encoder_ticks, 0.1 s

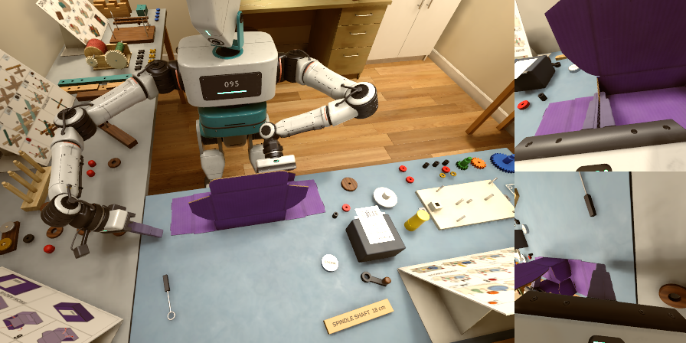R joints 87 53 -87 66 -57 85 -152, 538 -280 39, -4 58 -81, -29 -78 -55, 0. L joints 102 28 -124 133 -159 90 122, 503 120 33, 87 3 -48, 4 -100 0, 2. Torso joints 230. Base. Camera 879 -29 771, -58 10 -81, 15 99 1
3041,2655,1063,2801,1404,3015,314,0,3203,2367,639,3564,237,3075,3440,2,230,0,0,2048

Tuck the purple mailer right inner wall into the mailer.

3036,2668,1063,2821,1403,3004,322,0,3203,2379,634,3567,234,3054,3437,0,230,0,0,2048
